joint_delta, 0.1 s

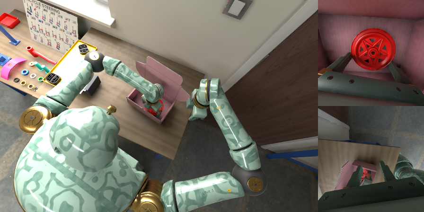R joints 133 45 -96 105 -110 122 -101, 497 -213 1007, -1 -1 -100, -88 -47 2, 50. L joints 108 9 -102 95 119 -93 102, 482 -16 797, 0 0 -100, -20 -98 0, 108. Torso joints 183. Base. Camera 191 -155 1641, 36 12 -93, 53 -84 10

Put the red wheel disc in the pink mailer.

L501501498507501500505498 B500500500
